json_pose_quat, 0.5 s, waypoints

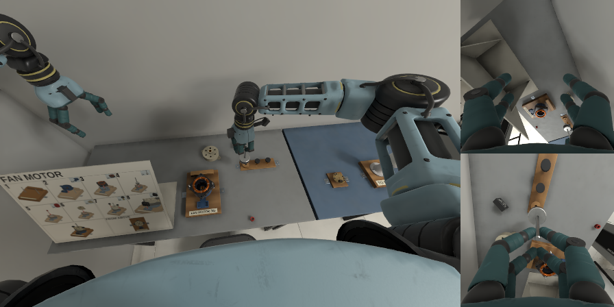R 445 -96 973, 0 0 -100, -97 -23 0, 2, tips 18 -8 131, 19 10 131, -19 5 130, -19 -6 130. L 519 369 1110, 0 0 -100, 85 -53 0, 78, tips 19 47 131, 19 -47 131, -19 -47 131, -19 48 131. Base. Head -8 57. Camera 124 -10 1452, 53 -7 -84, -14 -99 0
{"right": {"position": [0.445, -0.096, 0.973], "rotation": [0.001, -0.785, 0.620, 0.001], "gripper": 0.002, "thumb": [0.018, -0.008, 0.131], "index": [0.019, 0.010, 0.131], "middle": [-0.019, 0.005, 0.130], "ring": [-0.019, -0.006, 0.130]}, "left": {"position": [0.519, 0.369, 1.110], "rotation": [0.000, 0.875, 0.484, -0.001], "gripper": 0.078, "thumb": [0.019, 0.047, 0.131], "index": [0.019, -0.047, 0.131], "middle": [-0.019, -0.047, 0.131], "ring": [-0.019, 0.048, 0.131]}, "base": [0.000, 0.000, 0.000], "head": [-0.139, 0.998]}

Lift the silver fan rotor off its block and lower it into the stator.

{"right": {"position": [0.382, 0.038, 1.012], "rotation": [0.000, -0.785, 0.620, 0.001], "gripper": 0.000, "thumb": [0.018, 0.006, 0.124], "index": [0.019, -0.013, 0.119], "middle": [-0.019, -0.014, 0.118], "ring": [-0.019, 0.012, 0.120]}, "left": {"position": [0.519, 0.370, 1.109], "gripper": 0.079, "thumb": [0.019, 0.048, 0.131], "index": [0.019, -0.048, 0.131], "middle": [-0.019, -0.048, 0.131], "ring": [-0.019, 0.047, 0.131]}}
